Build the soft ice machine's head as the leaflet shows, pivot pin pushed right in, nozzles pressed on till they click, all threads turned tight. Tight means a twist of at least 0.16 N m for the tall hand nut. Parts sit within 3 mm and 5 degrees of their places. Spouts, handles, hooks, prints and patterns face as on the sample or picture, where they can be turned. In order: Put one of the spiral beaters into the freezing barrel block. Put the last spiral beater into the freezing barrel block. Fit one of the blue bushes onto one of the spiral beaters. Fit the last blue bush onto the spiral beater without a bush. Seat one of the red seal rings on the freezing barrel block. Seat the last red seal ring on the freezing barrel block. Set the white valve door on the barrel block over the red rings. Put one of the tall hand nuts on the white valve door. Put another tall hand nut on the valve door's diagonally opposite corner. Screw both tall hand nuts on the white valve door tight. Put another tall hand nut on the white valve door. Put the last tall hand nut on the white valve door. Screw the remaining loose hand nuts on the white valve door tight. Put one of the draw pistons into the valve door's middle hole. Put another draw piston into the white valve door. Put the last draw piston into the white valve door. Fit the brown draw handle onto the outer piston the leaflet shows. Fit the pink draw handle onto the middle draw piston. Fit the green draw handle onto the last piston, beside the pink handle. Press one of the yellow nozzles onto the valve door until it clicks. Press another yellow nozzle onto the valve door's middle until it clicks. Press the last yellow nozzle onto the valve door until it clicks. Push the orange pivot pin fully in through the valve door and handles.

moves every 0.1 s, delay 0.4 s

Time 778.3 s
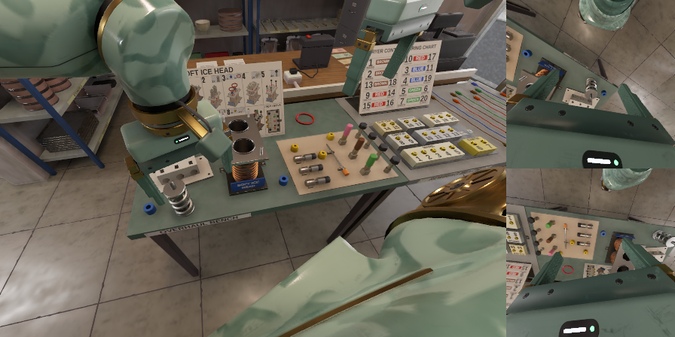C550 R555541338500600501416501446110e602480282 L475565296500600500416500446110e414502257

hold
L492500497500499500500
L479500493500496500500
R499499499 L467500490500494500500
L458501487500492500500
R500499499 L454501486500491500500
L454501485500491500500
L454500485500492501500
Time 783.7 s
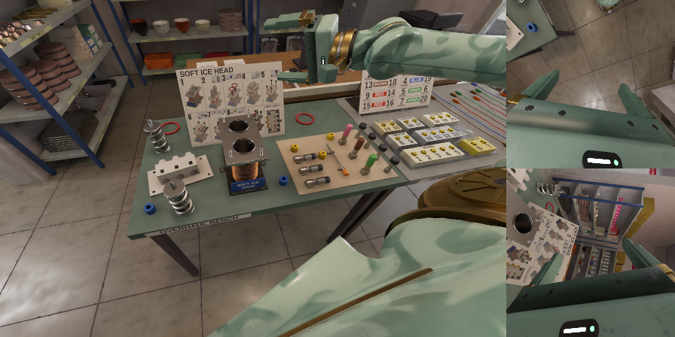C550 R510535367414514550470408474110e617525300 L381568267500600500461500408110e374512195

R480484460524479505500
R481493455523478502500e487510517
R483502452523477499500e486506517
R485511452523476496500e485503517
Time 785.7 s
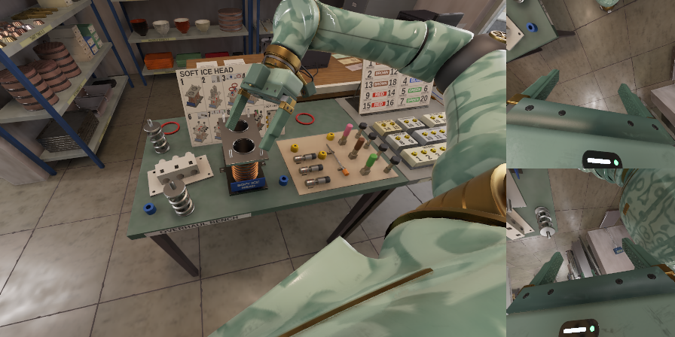C550 R497562323460578451556478420110e586528329 L381568267500600500461500408110e374512195

R512504527514506487500
R511502526513506489500e493485500
R511500523512506491500
R510498520510505493500
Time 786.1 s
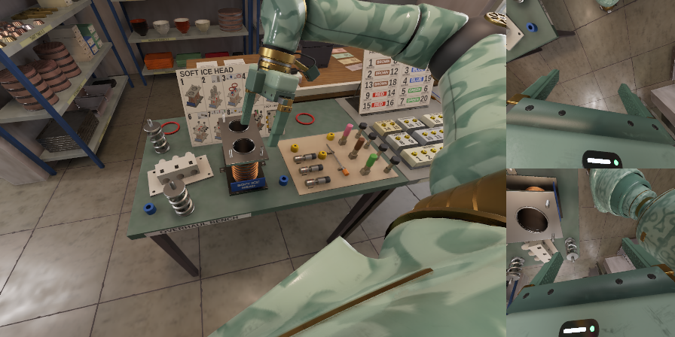C550 R503568334479593470547483413110e583524330 L381568267500600500461500408110e374512195

R508498516508504495500
R506498512506503496500
R504499507504502497500
R502499503
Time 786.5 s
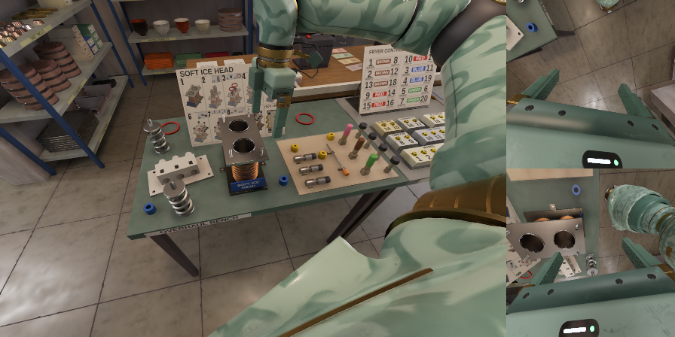C550 R508569347495600492534494406110e580518330 L381568267500600500461500408110e374512195

hold
hold
hold
R500504500e500508502 L500504500e499505502
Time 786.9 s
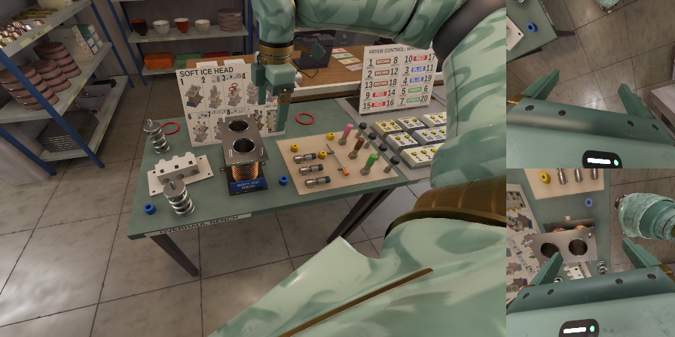C550 R511568351500600499530499405110e579517330 L381568267500600500461500408110e374512195

R500512500e499523505 L500512500e496518502
R500521500e500532506 L500520501499500499500e495527502
R499525500e499536507 L500525501e494532502
R499524500e499536507 L500525500e494533501
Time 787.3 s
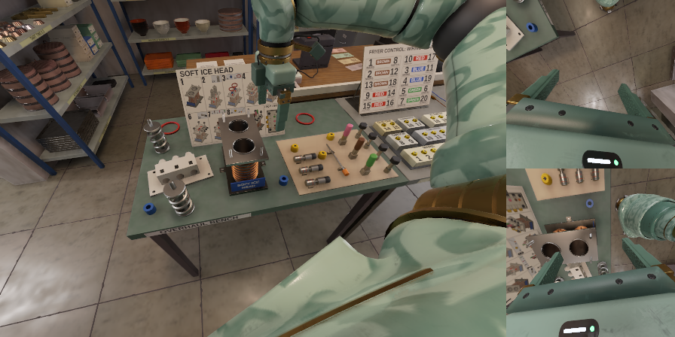C550 R511568352500600500530500405110e579518331 L381569267500600500461500408110e374512195

R500521499e500534506 L500521499e494532500
R501516499e500531506 L501515498e495529500
R501508499e499525505 L501508498e495522500
R501501499e499512502 L500501499501500501500e499511500
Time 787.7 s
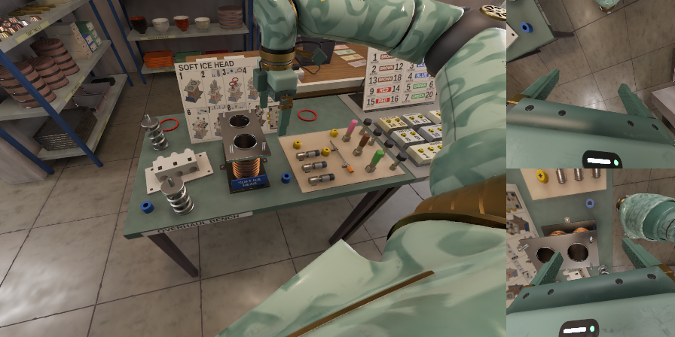C550 R512570349500600499530499405110e581522330 L382570265501600499461500408110e373514193

hold
hold
hold
hold
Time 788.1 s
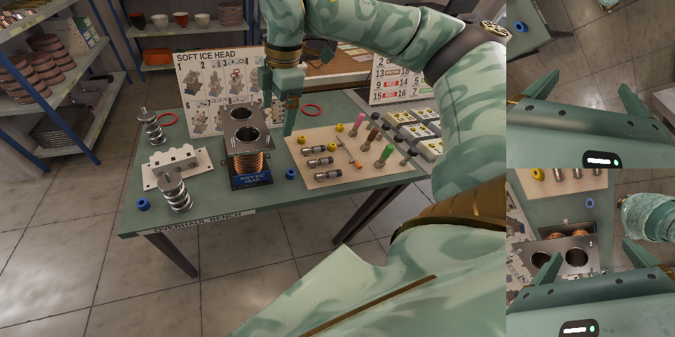C550 R514568346500600500530500405110e583528330 L384567262500600500461500408110e373519190

B501499499
B504496498
B507492496
B511488493
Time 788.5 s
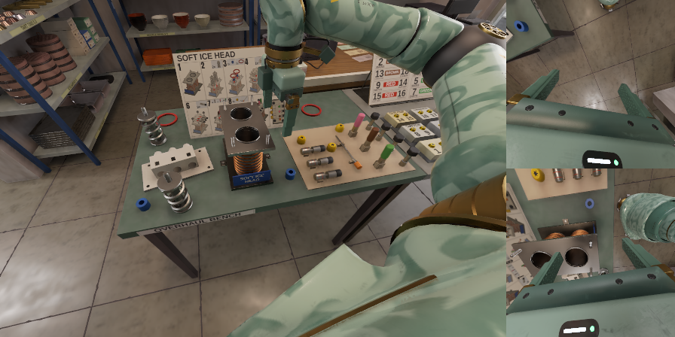C550 R514568347500600500530500405110e583528330 L384568262500600500461500408110e373519191

L501500501 B515483491
B517480489
B519477487
B522475486
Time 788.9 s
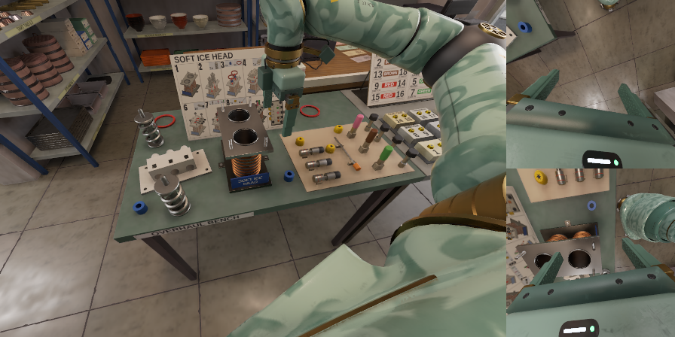C550 R514568347500600500530500405110e582528330 L384568262500600500461500408110e373520190

B524473486
R500500500 B524472485
B524472484
B524472484
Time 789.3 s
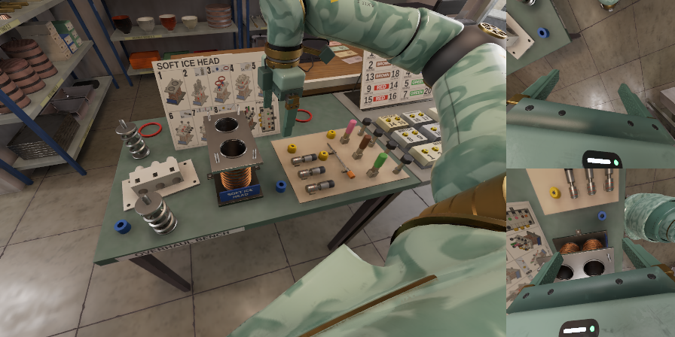C550 R514568347500600500530500405110e582528330 L384568262500600500461500408110e373520191

B524473485
B522475486
B520477488
B518480489
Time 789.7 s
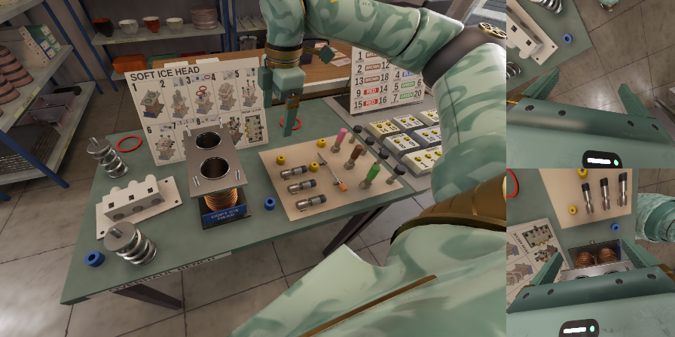C550 R514568346500600499530500405110e581528329 L384568262500600500461500408110e372520188

B514484491
B511487493
B508491495
hold
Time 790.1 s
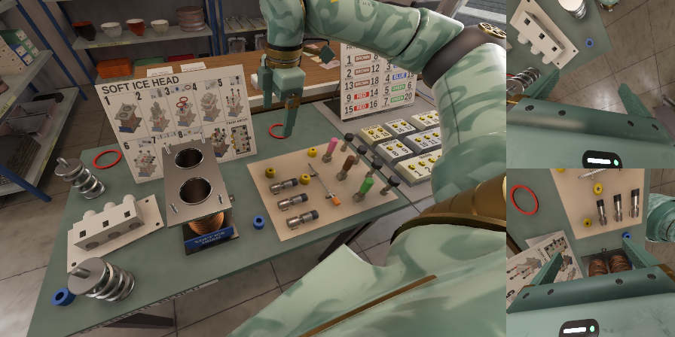C550 R514568346500600499530499405110e582528329 L384568262500600500461500408110e372520189

hold
R499499498501500500500
R500499499
hold
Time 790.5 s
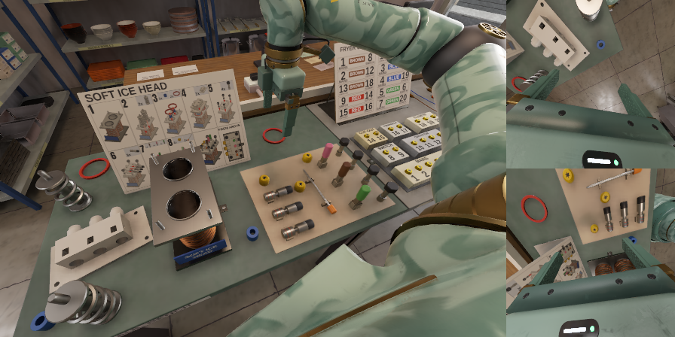C550 R514568346500600499530499405110e582528330 L384568262500600500461500408110e372519190

hold
hold
R500501497500500500460 L502500499500500500460
R498509490500498500460 L511504498500500500460
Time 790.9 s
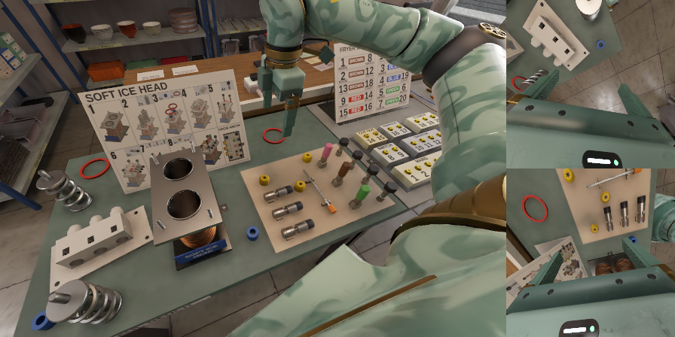C550 R514568346500600500530500405110e582528330 L384568262500600500461500408110e373520191

R495518480500496500468 L522508497500500500460
R492526471500495500500 L531511496500501500474
R491531466500494500500 L536514494
R490533465500493500500 L538515494
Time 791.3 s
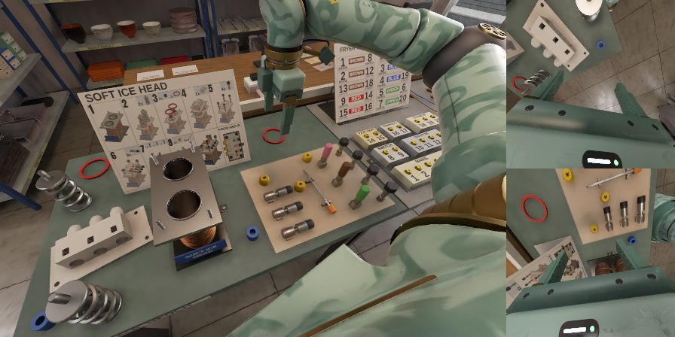C550 R514569346500600500531500405074e583528330 L385568262500600500461500408080e373520191

R490533464499493501500 L540515495500501500500
R490533464499493501500 L540515495
R490533464500493500500 L538514494
R490532464500493500500 L529511496
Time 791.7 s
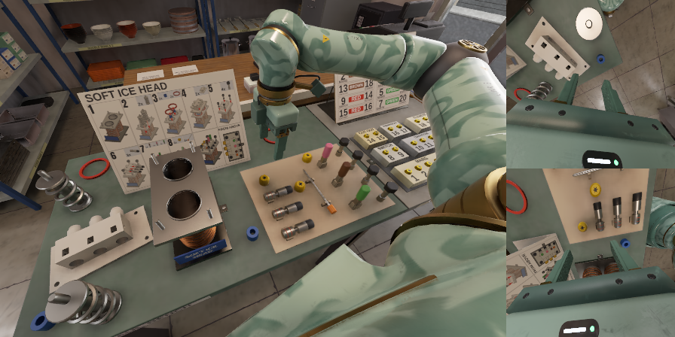C550 R510581333501600501539500408070e582533331 L399574260500600500460500408044e372522192

R490533464499493500500 L520508497
R490533465499494501500 L510503498
R491531465500494501500
R493524472500495500500
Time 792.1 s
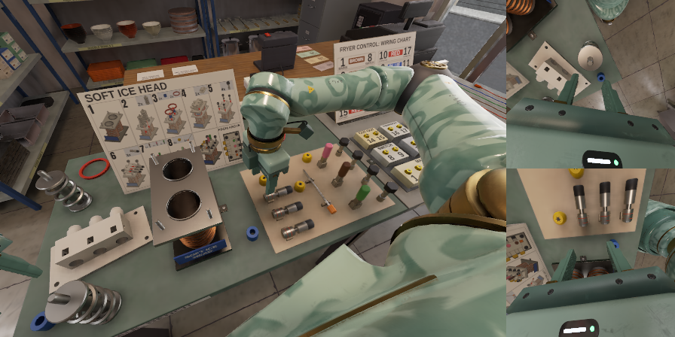C550 R505596317500600501549501413057e576542333 L416580258499600500460500409044e372524199

R495516481500496500500 L500500500
R498508491
R500502497
hold
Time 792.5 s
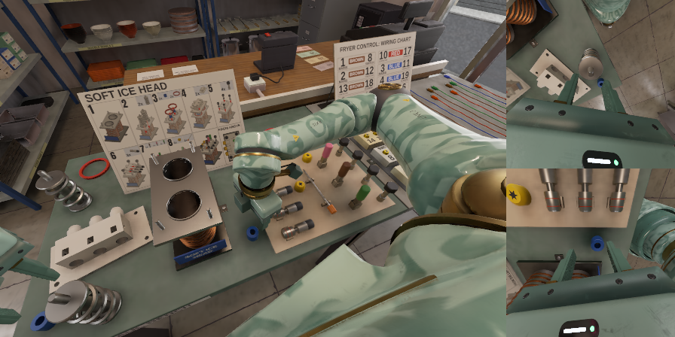C550 R501610302500600501557500418057e566552334 L420581257500600500460500409044e372525203

hold
L500510499
L500520499499501500500
L500524500
L500522500500500500500
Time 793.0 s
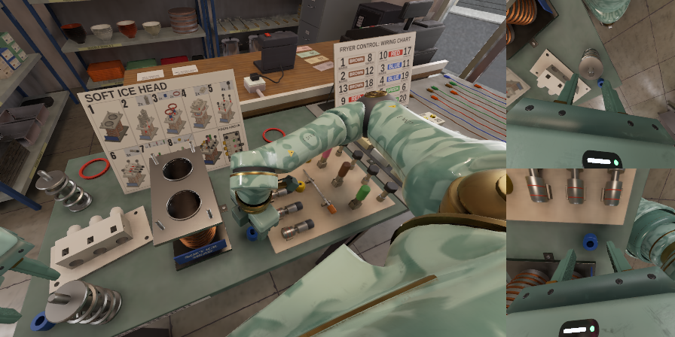C550 R500614298500600501559500419057e562556333 L420582257500600500460500409044e372525203

L500517500
L500511499
L500506499
hold
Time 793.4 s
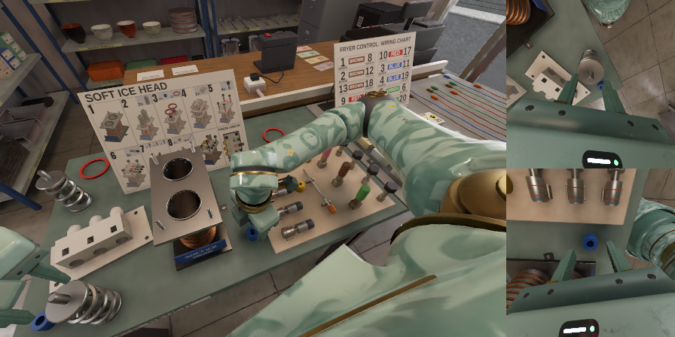C550 R500614298500600500559500419057e562556333 L420589257500600499459499409044e372528203

hold
L500499500500500500460
L500499500500500500460
L500499500500500500471
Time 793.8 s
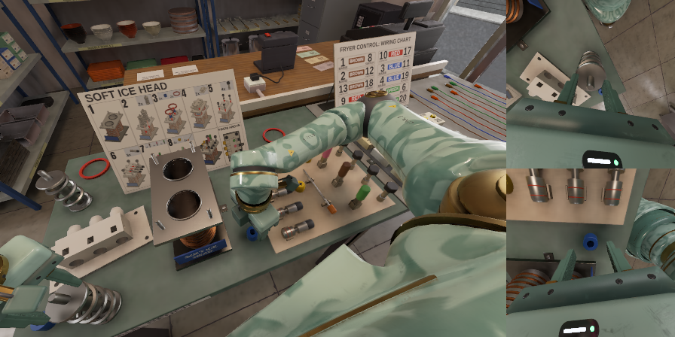C550 R500614298500600501559500419057e562556333 L420595257500600499459500409044e372531204

hold
hold
hold
hold
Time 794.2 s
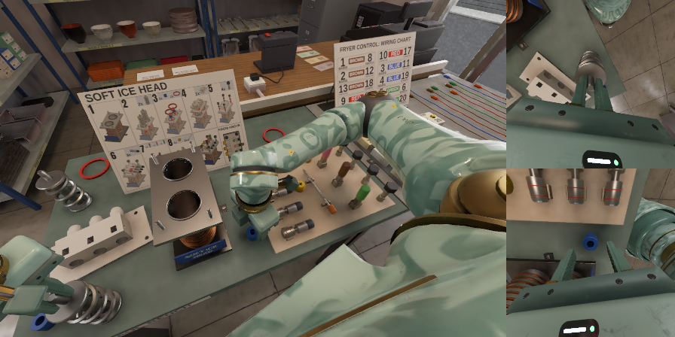C550 R500614298500600501559500419057e562556333 L419595257500600499459500409013e372531204

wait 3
L501487499
L502474500
L507462504
L512453509
L514449512
L514450512
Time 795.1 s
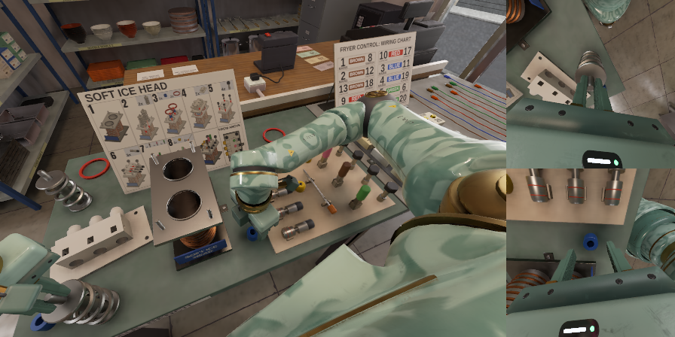C550 R500614298500600500559500419057e563556333 L420591257500600499459499409013e372530203

L514451511
L515452511
L517453513
L520456516501500500500
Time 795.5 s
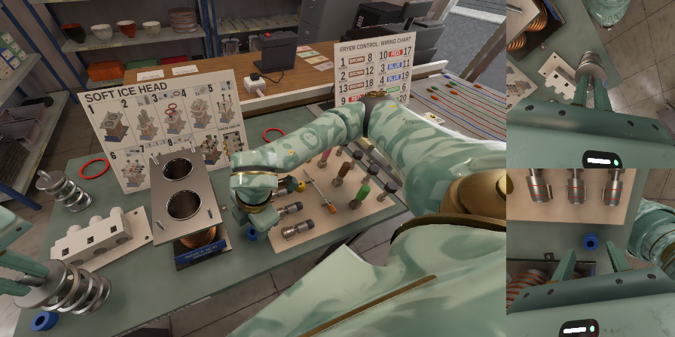C550 R500614298500600500559500419057e562556333 L424571261500600499459499409013e374520208

L525464522
L530471527
L534482530
L537491533
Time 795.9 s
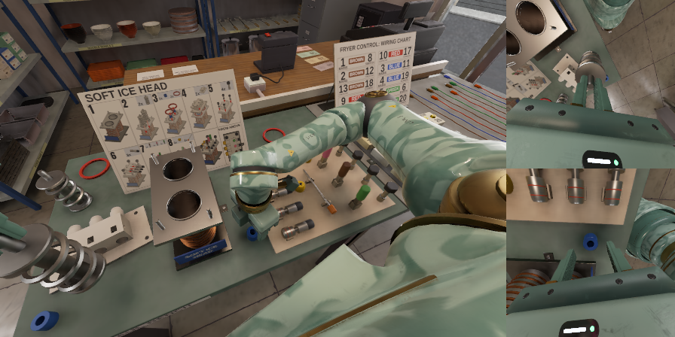C550 R500614298500600501559500419057e562556333 L432548268500600499459499409013e382505219

L537497534
L537500534
L536507533
L532513530
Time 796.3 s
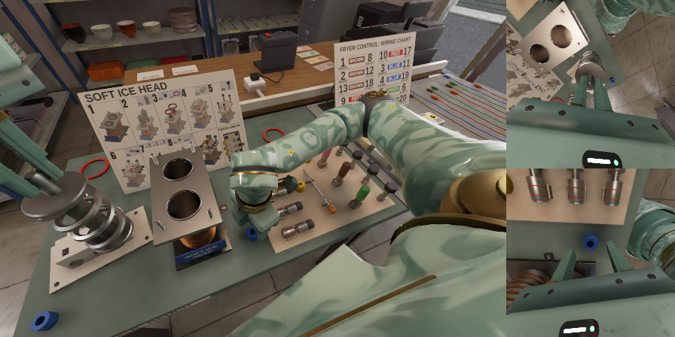C550 R500614298500600501559500419057e562556333 L447539282500600499459499409013e394498235

L519518519
L506520507
L499513500
hold
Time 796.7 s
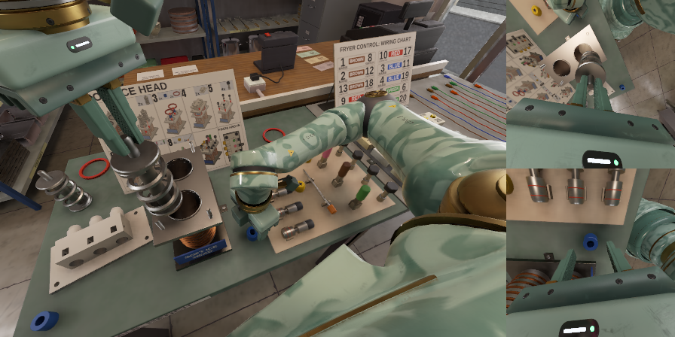C550 R500614298500600501559500419057e562556333 L461541295500600500459500409013e406497246

hold
hold
L499500499
L498502500
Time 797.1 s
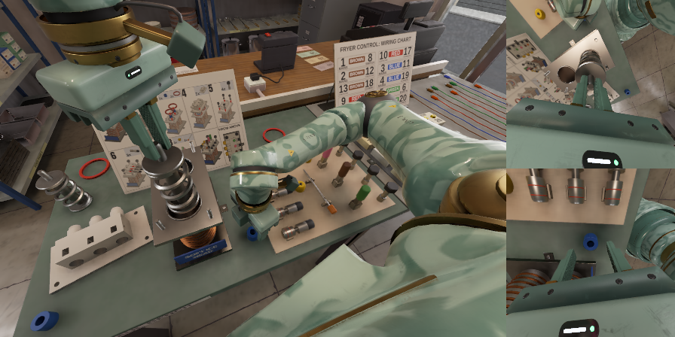C550 R500614298500600501559500419057e563556333 L464548298500600500459500409013e410501252

L498503500
L498503500
L498503500
L498503501
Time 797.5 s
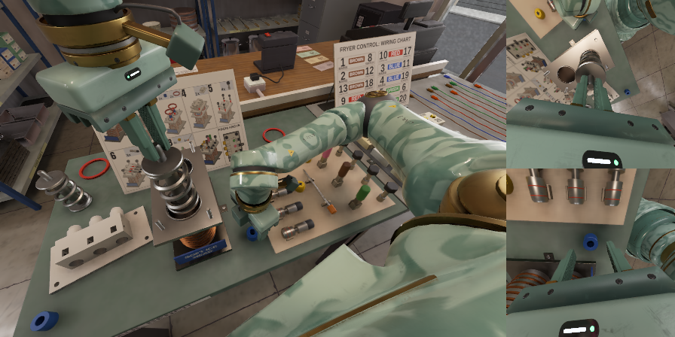C550 R500614298500600500559500419057e562556333 L464549298500600500459500409013e409502252

L498503501
L499503500
L499504499
L500504499
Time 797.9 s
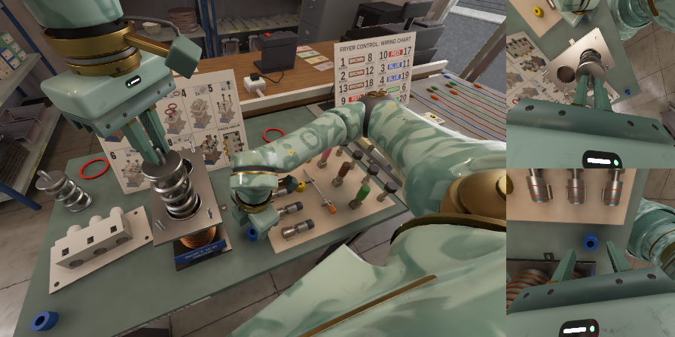C550 R500614298500600500559500419057e562556333 L463551299500600500459500409013e408503252

L500503500
L500503500
L500504499
L500504499
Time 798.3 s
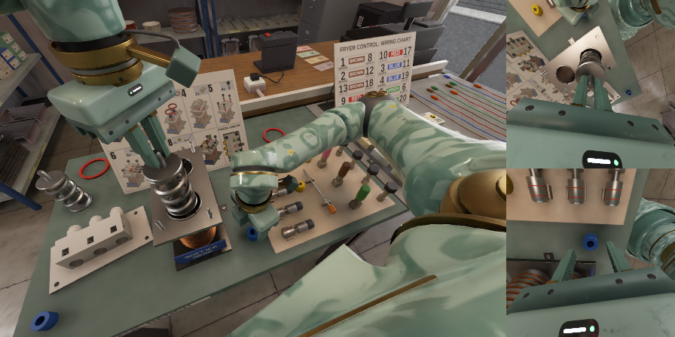C550 R500614298500600500559500419057e562556333 L462554299500600500459500409013e408504252

hold
hold
L501500499
L501513499
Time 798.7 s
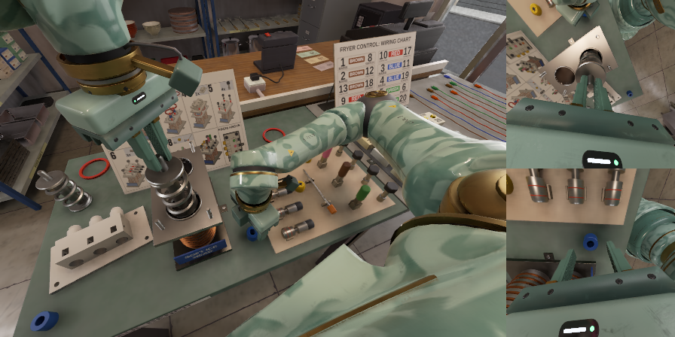C550 R500614298500600500559500419057e562556333 L462556299500600500459500409013e407505252

L500526500500501500500
L500531500
L500531500
L500532500
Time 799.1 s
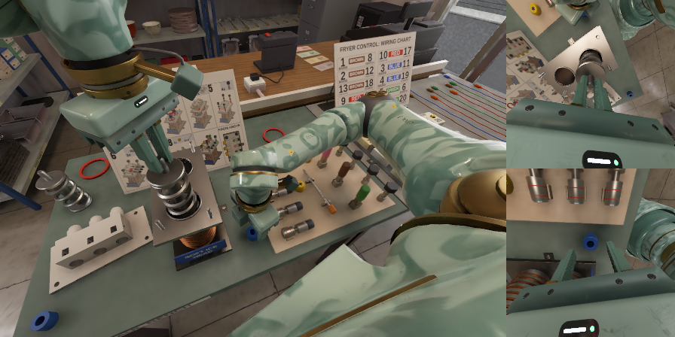C550 R500614298500600501559500419057e562556333 L462559299500600500459500409013e407508253

L500531500e496524504
L500531500e497525504
L500530500e499519503
L500523500
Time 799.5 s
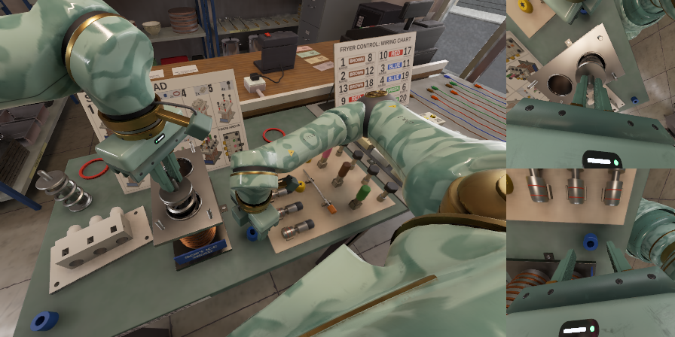C550 R500614298500600500559500419057e562556333 L462572299500600500458500409013e405514255

L500515500
R500500500 L500507500
hold
hold
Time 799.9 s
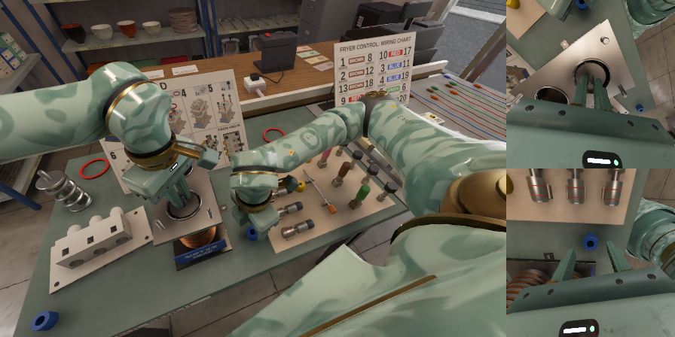C550 R500614298500600501559500419057e562556333 L462586299500600500458500409013e404524256

L500498500
L501500499501500500500
L501502498501499500500
L500504498
L500504499
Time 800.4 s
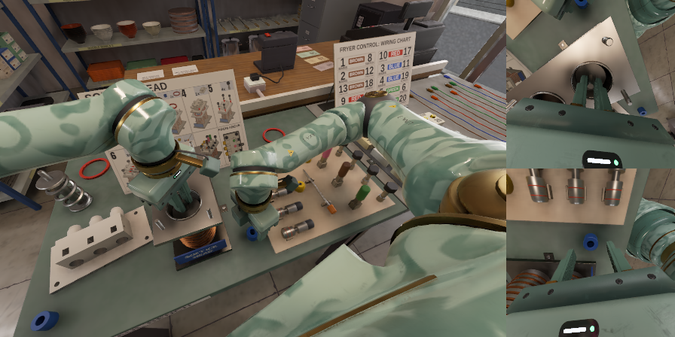C550 R500614298500600500559500419057e562556333 L462590299500600500458500409013e404527257

L500498499
hold
hold
hold
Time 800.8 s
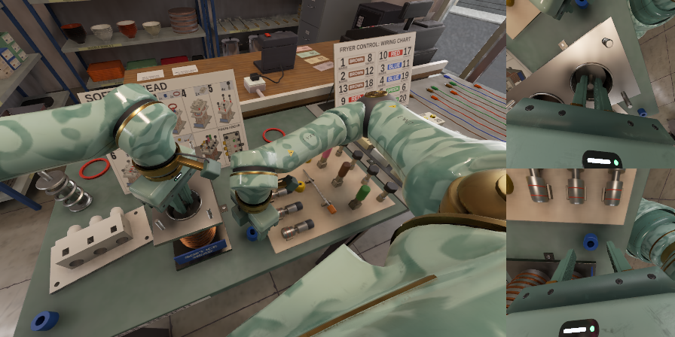C550 R500614298500600501559500419057e562556333 L462591299500600501459501409013e404528257

hold
hold
L500494499
L501488499
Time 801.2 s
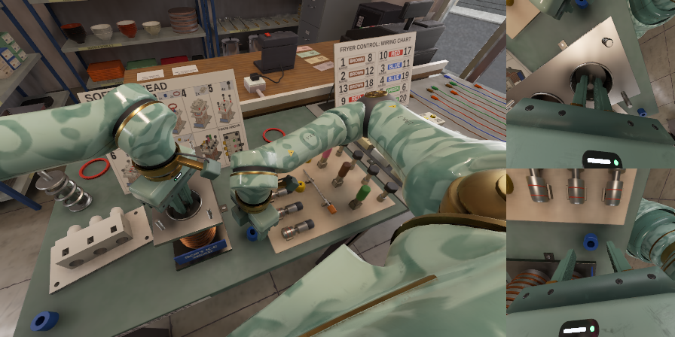C550 R500614298500600500559500419057e562556333 L462591299500600501459501409013e404527256

L501484499
L500482500
L500482500
L500482499
L501482499
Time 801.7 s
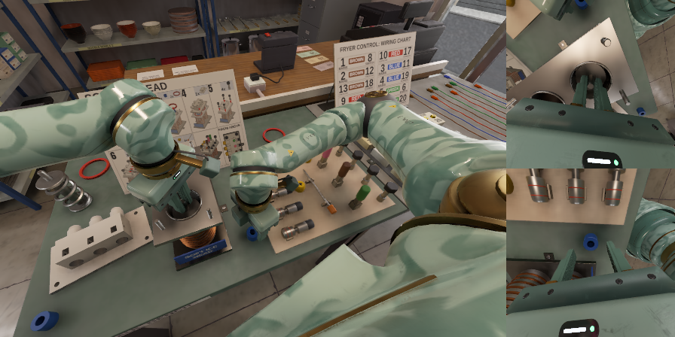C550 R500614298500600500559500419057e562556333 L462589298500600500459500409013e404526256

L501482499
L501482499
L500482499
L500481499
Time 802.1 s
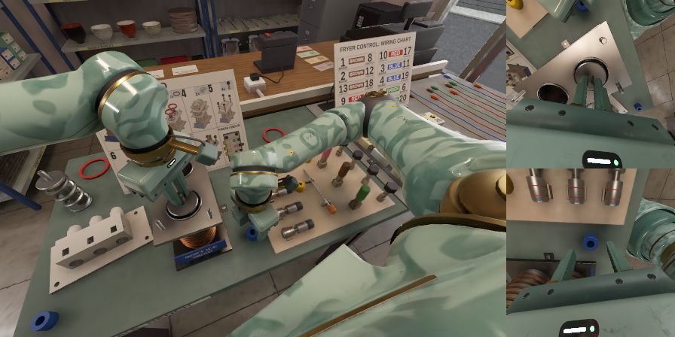C550 R500614298500600500559500419057e562556333 L462581299500600500459500409013e404521256

L500482499
L501482500501501500500
L501482499
L500482499
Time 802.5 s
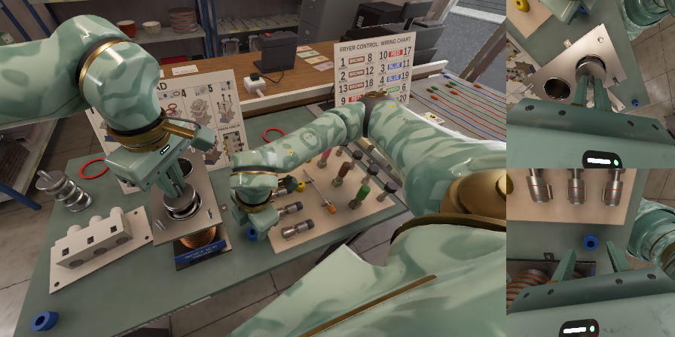C550 R500614298500600500559500419057e562556333 L462574298500600501459500409013e405517255

L500482499
L501481499
L501482499
L500482499
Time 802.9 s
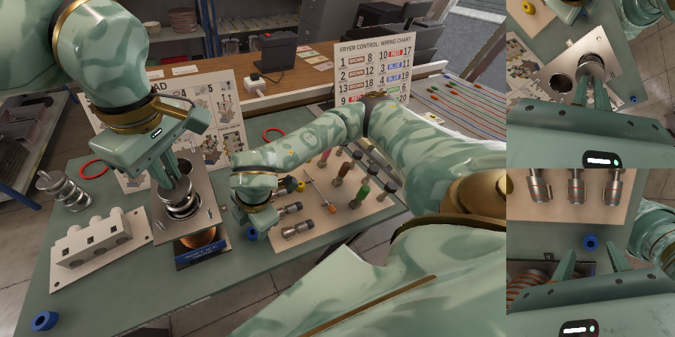C550 R500614298500600500559500419057e562556333 L463565298500600501458501409013e406511253

L500482499
L500482499
L501483499500500500500
L501485499
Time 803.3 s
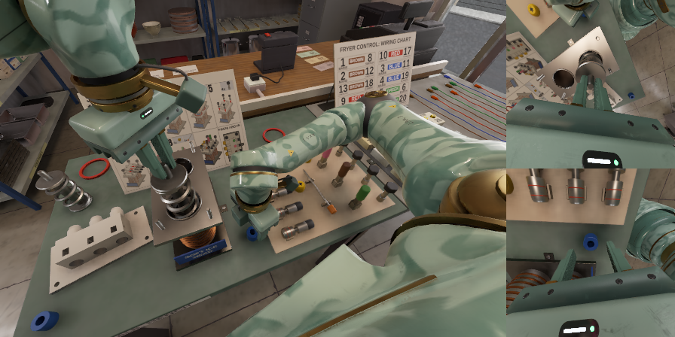C550 R500614298500600500559500419057e562556333 L463559298500600501459501409013e406507253

L501490500
L500494500500499500500
L500497499
L501498499500500500500
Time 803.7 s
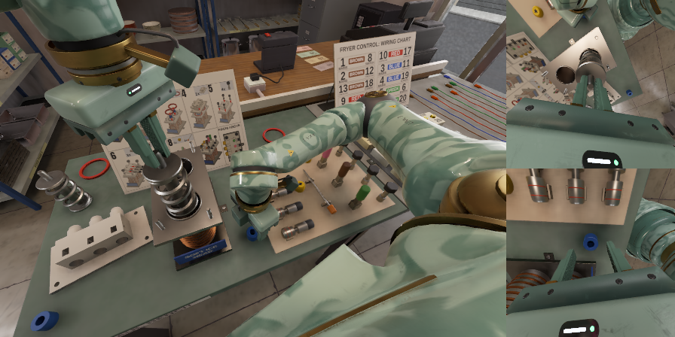C550 R500614298500600500559500419057e562556333 L462551298500600501459501409013e408502251

hold
L500499499
L500501500
L499503500
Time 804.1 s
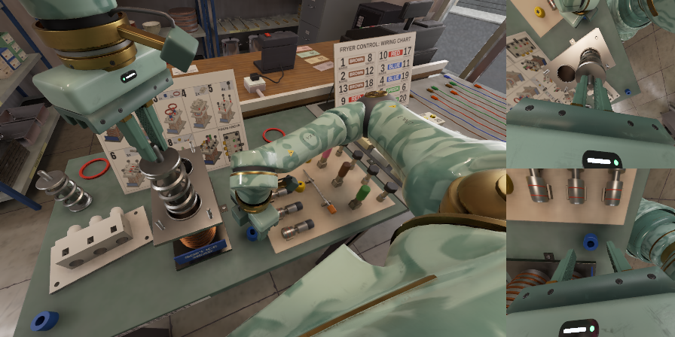C550 R500614298500600500559500419057e562556333 L463549298500600501459501409013e408501251

L499504500
L500504500500501500500
L500504500
L500504500e499507503
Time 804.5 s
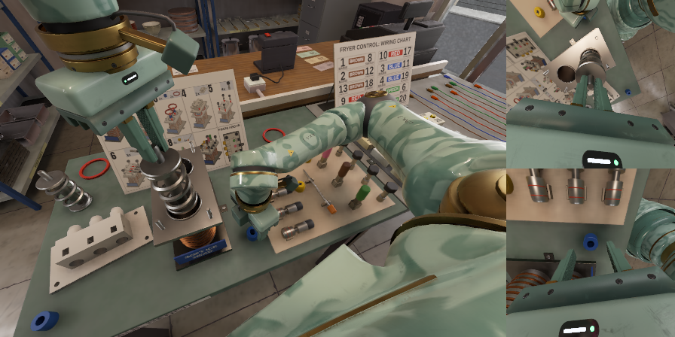C550 R500614298500600500559500419057e562556333 L463550299500600501459501409013e408502251

L500504499e497508502
L500503499e499505502
L500503499e498503500
L500504499e500500500
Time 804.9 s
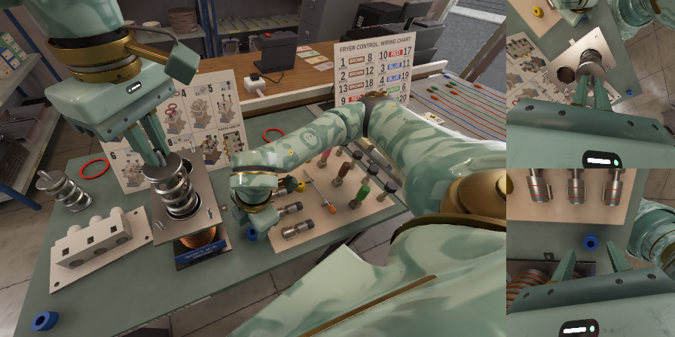C550 R500614298500600500559500419057e562556333 L462553299500600500458500409013e408504252

L500504500e500500500
hold
L501499499
hold
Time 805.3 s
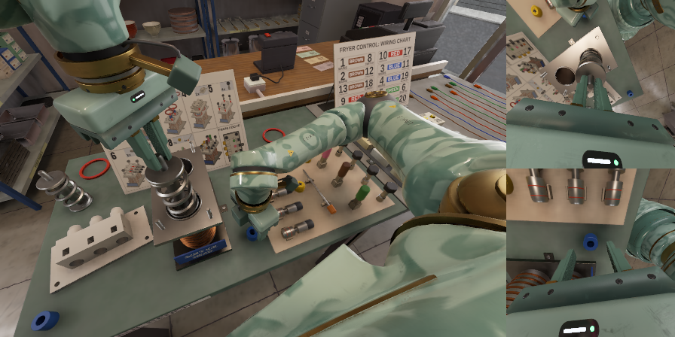C550 R500614298500600500559500419057e562556333 L462555299500600500458501409013e407506252

hold
L500513499
L500528499
L499533500
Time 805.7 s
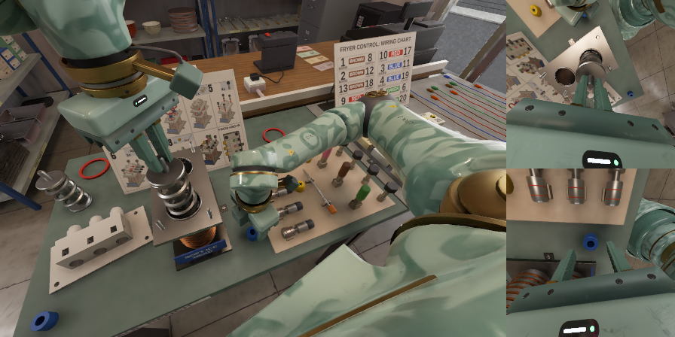C550 R500614298500600500559500419057e562556333 L462556299500600500458500409013e407506252

L499532500
L500531500500499501500
L500531499
L500531499
